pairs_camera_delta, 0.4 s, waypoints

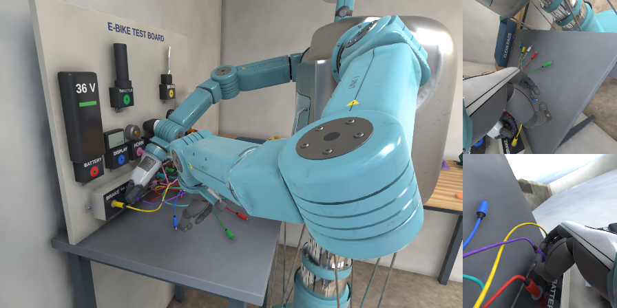R -278 134 759, -43 83 36, -24 28 -93, 1, tips 18 35 106, 19 57 107, 6 45 63. L -90 163 594, -44 85 29, -43 8 -90, 11, tips 18 -28 107, 17 -66 108, 6 -43 74. Base. Camera 429, 4 -95 -30

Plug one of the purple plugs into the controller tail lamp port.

R: position x=-7 y=-5 z=+2 rotation rx=+0.0 ry=+0.1 rz=+0.0 grip=-1 thumb thumb_x=+1 thumb_y=+9 thumb_z=-3 index index_x=+2 index_y=-10 index_z=-7 middle middle_x=+0 middle_y=+0 middle_z=+0 | L: position x=+0 y=+0 z=+0 grip=+1 thumb thumb_x=+0 thumb_y=+0 thumb_z=+0 index index_x=+0 index_y=+0 index_z=-1 middle middle_x=+0 middle_y=+0 middle_z=-1 | base forward=+0 left=+0 turn_left=+0.0
